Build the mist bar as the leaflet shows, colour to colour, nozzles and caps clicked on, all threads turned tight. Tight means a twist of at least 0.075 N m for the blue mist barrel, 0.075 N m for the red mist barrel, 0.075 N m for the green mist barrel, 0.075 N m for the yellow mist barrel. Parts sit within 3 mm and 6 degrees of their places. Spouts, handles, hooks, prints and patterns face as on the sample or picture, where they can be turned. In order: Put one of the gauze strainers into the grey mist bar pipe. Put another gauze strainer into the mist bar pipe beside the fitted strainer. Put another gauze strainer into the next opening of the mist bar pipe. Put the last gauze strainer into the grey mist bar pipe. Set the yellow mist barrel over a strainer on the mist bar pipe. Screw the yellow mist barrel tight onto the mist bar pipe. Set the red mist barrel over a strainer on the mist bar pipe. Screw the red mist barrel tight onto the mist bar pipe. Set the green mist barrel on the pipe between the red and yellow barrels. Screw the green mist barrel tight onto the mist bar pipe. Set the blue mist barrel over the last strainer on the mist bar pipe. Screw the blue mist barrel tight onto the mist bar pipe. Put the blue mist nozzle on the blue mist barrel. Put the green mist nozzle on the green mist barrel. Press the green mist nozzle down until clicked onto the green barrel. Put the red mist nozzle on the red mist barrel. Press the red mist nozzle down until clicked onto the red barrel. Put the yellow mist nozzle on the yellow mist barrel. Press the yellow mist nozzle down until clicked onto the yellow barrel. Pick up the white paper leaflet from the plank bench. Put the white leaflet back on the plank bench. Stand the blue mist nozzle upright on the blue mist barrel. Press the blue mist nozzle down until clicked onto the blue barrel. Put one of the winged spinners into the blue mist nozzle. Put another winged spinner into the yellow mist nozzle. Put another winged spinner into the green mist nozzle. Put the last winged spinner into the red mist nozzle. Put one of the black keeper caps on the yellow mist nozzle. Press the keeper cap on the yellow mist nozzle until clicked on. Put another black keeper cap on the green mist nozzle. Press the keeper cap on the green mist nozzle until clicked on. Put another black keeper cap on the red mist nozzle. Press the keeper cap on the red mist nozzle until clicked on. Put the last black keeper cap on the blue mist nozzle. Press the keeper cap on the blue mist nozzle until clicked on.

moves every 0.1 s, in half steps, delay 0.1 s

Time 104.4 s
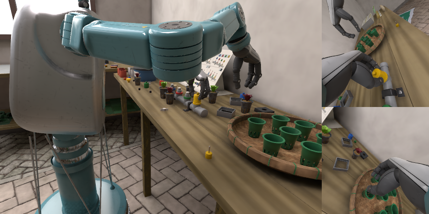C520 R570536406500600500593500537030t515524625i524569625m506569625e507505338 L540559448501600500440501580025t516473624i524433625m506432625e476509519

hold
Lt496491498i500503499
L501500502500502500500t497494499i500502500m500503499
Lt499498500i500501500m500501500
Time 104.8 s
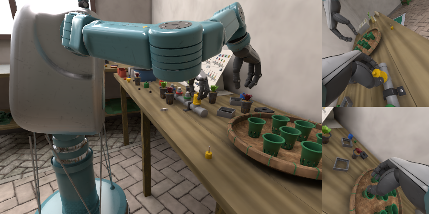C520 R570536406500600500593500537030t515524625i524569625m506569625e508505338 L540559448502600500443501582025t517473624i524433625m506432625e476509519

Lt500501500i500499500m500499500
L501500502m500499500
Lt499502500i500498500m500498500
Lt499502500i499497500m500498500
Lt499506500i499494500m500495500
Li500495500
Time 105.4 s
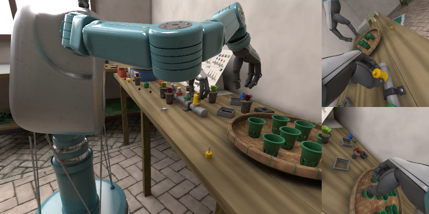C520 R570536406500600500593500537030t515524625i524569625m506569625e508505338 L540559448502600500443501582033t517477625i523429626m506428626e476509519

Lt499504500
Lt499502500
hold
L503500498
L506498494
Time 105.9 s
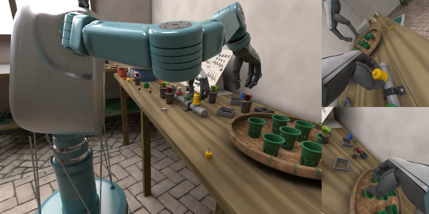C520 R570536406500600500593500537030t515524625i524569625m506569625e508505338 L541559448502600500443501582040t516481625i524426626m506425626e477509519

L506498494
L506498494502496499500
L510498501500484500500e502486499
L515498505500472500500
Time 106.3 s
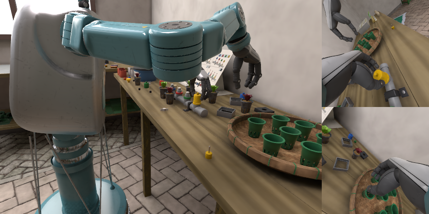C520 R570536406500600500593500537030t515524625i524569625m506569625e508505338 L542558447502600500439501579041t516482625i524426626m506425626e477508518

L517500508499464498500
L516502506499462498500t499499500
L517500508500462500500
L516500506500464500500
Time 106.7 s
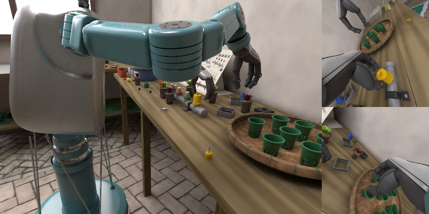C520 R570536406500600500593500537030t515524625i524569625m506569625e508505338 L546558449502600500420501559043t515483625i524426626m506425626e477505517

L515500505497464499500
L511500502499462498500t501497500
L510500501500462500500t501497500e504506483
L510500501500462500500t502497499e504510481
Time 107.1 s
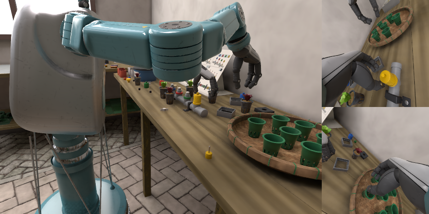C520 R570536406500600500593500537030t515524625i524569625m506569625e508505339 L548558450502600500406502535043t513483625i524426626m506425626e478505515

L511500502498462501500t503496499e505504478
L509500499498466501500t504495499
L505500497500478500500
Lt506494500
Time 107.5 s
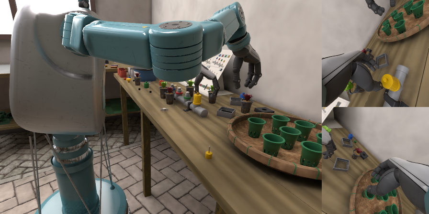C520 R570536406500600500593500537030t515524625i524569625m506569625e508505339 L550559451502600500401502513043t511483624i524426626m506425626e479505511

Lt507494500
Lt508494500
L500500496t506497501i500503500m500503500
L499500503t504497500m500503499
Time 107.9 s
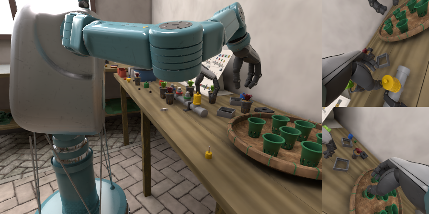C520 R570536406500600500593500537030t515524625i524569625m506569625e508505338 L551558451502600500401502512037t513478624i524426626m506426626e479505511

L500500512t503492499i500505499m500506498
L499498517t501501500i500501500m500501500
L493496519i500499500
L470500509
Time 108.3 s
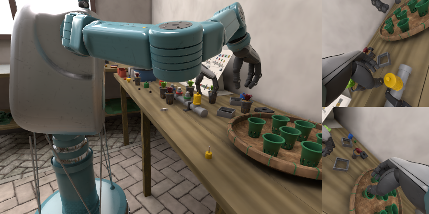C520 R570536406500600500593500537030t515524625i524569625m506569625e508505338 L550558454502600500401502512032t515476624i524429625m506429625e478505514

L451506493
L452506473
L467504459
L484502467
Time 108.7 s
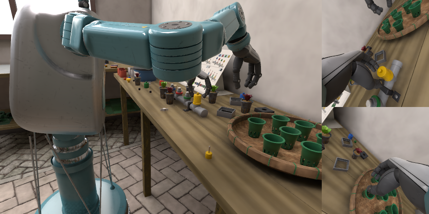C520 R570536406500600500593500537030t515524625i524569625m506569625e508505338 L541559450502600500401502512034t515478624i524428625m506428625e478506516

hold
hold
hold
L500500500500502500500t500498500i500503500m500503500
L500500500500504500500t500496500i500505500m500505500
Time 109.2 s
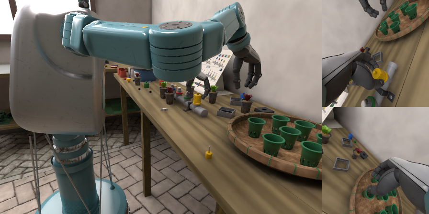C520 R570536406500600500593500537030t515524625i524569625m506569625e508505338 L540559448502600500401502512034t515478624i524428625m506428625e478506515

L500500500500508500500t500500501i500501500m500501500e499492506
L500500500500510500500t501493499i500503499m500503499
L498500501500518500500t501486496i499506498m500507497
L498500501500528500500t501486496
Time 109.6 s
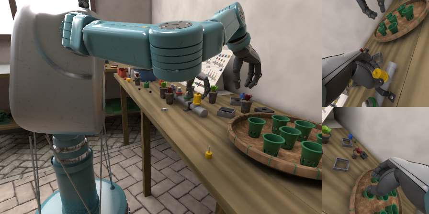C520 R570536406500600500593500537030t515524625i524569625m506569625e508505338 L541559448502600500402502517029t515475624i524431625m506431625e478505516

L500500500500538500500t500489497i499506499
L499500498500542500500t499486496i499509498m500508497
L499498498500528500500t498483495i499510498m500509497
hold
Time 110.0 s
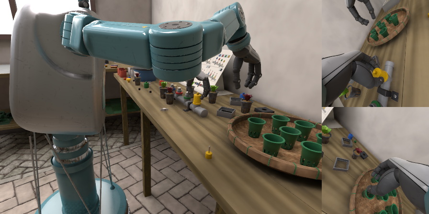C520 R570536406500600500593500537030t515524625i524569625m506569625e508505338 L540559448502600500409502541025t518472624i523431625m506432624e477506519

Lt497483495
Lm500508498
Lt497488497i500507498m500506498
Lt499496499i500502499m500502499
L499498498t500501500i500499500m500499500
L500496500t500501500i499499500m500499500
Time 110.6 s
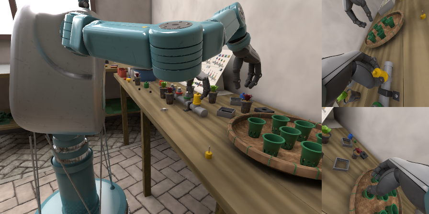C520 R570536406500600500593500537030t515524625i524569625m506569625e507505338 L540559448502600500411502545027t519474624i524431625m506432625e477506520

L500492500t500502500i500498500m500499500
L500480500t500502500i500497500m500498500
L498466504t499506500i500494500m500494500
L493454523501494502500t498508500i500494500m500492500
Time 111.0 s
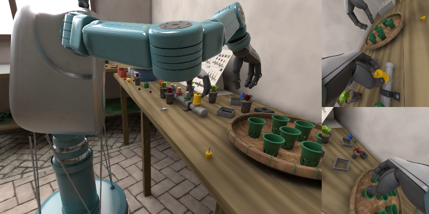C520 R570536406500600500593500537030t515524625i524569625m506569625e507505338 L540555448502600500411502545034t518477624i524427625m506428625e477504520

L488450545500486500500t498507500e489464538
L480464572500480500500t498504500i500498500e477470560
L471482596501474502500e466484576
L469492608498472501500e455492583
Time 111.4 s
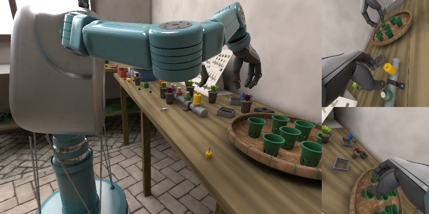C520 R570536406500600500593500537030t515524625i524569625m506569625e508505338 L536547463502600500405502532046t516483624i524423625m506422625e472498532

L469496608500470500500t499501500
L469496608501470502500
L471498606501472502500
L471500606499472503500e443496563
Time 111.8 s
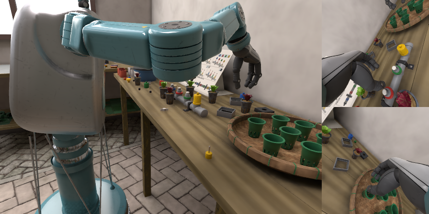C520 R570536406500600500593500537030t515524625i524569625m506569625e507505338 L530546483502600500401502513046t515484624i524423625m506422625e464498545

L471500606501470502500e439494557
L468500606501470502500e438496551
L468500606500472500500e436500548
L469502608500472500500e434500545
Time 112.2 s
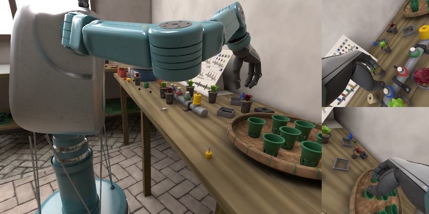C520 R570536406500600500593500537030t515524625i524569625m506569625e507505338 L523546509502600500401502489046t515484624i524423625m506422625e447498560

L472502608501470502500
L471500606501470502500
L468502606500472500500
L469504608500472500500
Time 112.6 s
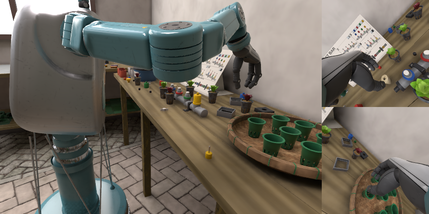C520 R570536406500600500593500537030t515524625i524569625m506569625e508506338 L516546533501600500405501467046t515484624i524423625m506422625e432498568

L471504606501470502500e445496518
L471502606501470502500e448494514
L471504606500472500500e448500512
L469504608500472500500e452502509
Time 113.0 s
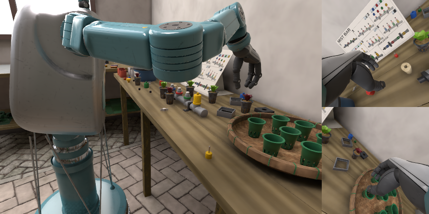C520 R570536406500600500593500537030t515524625i524569625m506569625e507505338 L510547556501600500415501448046t515484624i524423625m506422625e420498572

L468506606500470500500e459502507
L469508605501470502500e465502505
L472512598501472502500
L484520560500484500500
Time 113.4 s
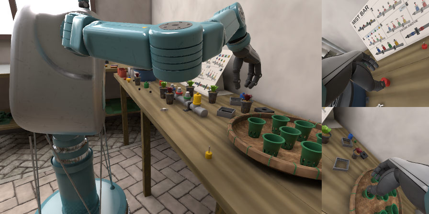C520 R570536406500600500593500537030t515524625i524569625m506569625e508506338 L504548576500600500426500432046t515484624i524423625m506422625e414498573

L494524520
L500516500
hold
hold
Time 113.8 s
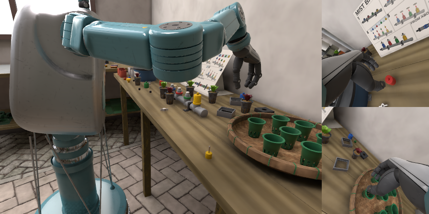C520 R570536406500600500593500537030t515524625i524569625m506569625e508506338 L502552581500600500430500429046t515484624i524423625m506422625e412500573

hold
L500528500500498500500
L500558500
L498572501
L500570500
